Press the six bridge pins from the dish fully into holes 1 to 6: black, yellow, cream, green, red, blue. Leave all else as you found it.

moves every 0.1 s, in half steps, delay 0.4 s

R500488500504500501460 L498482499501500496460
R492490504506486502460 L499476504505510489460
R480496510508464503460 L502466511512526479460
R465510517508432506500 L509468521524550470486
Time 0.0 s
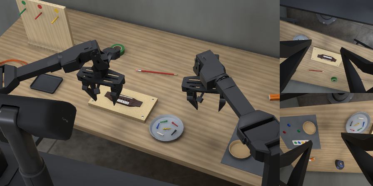C546 R536779497500600499405501532066 L455774507499600500405499532066

R456528520508404506500 L516470529535572466500
R451544524508384503500 L523480536542588466500
R448552524506374502500 L528494540548596471500
R449558522507372500500 L529500541552596476500
R449560522507372500500 L529500538556596481500
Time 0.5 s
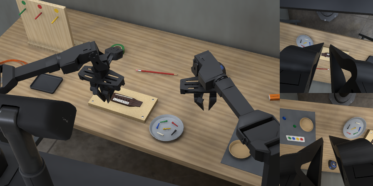C546 R534780498499600501401499511014 L457775509505600505412502547013

R449564522507370500500 L528498540558596485500
R448566521507370500500 L527498542560594489500
R444566523510370500500 L526498543562594493500
R441564527512372501500 L523500544564590494500
R442568529512372501500 L526514546564590500500
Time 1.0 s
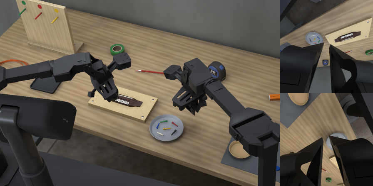C546 R526789502496600503421499438014 L462780516525594522452492587013

R442574529511372498500 L530534547564590504500
R446578530510380500500 L530544547561584507500
R449580530510390500500 L528548547557574509500
R456574527507414500500 L524548542546558511500
R464560523506440499500 L520538537534540507500
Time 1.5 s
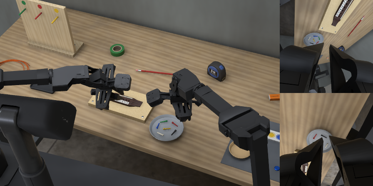C546 R515804507494600504508504400014 L469788524545582535519452586013

R474538518503466500500 L517524527521524505500
R482516514
L506502509
L504494505502502497500
hold
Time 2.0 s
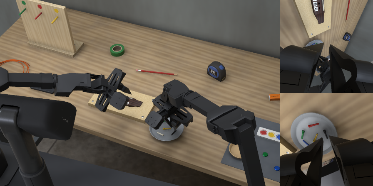C546 R508819511493600502564506424014 L473796532556573538552433552013

hold
R492490504
R494494498502500501500
R494500491499500502500
R497510488
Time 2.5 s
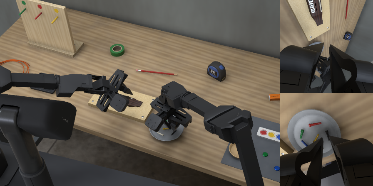C546 R507822512494600501569505428014 L475798533557572539556431546013

R498518486496502502500
R499516492
R498512496
R498506499500500500500
hold
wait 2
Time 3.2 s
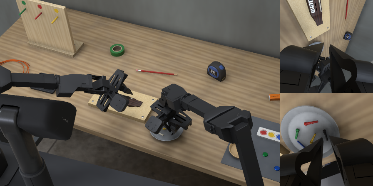C546 R507824510493600499569504428014 L475799533557572539556431546013

hold
R497496500502500501485
hold
hold
hold
hold
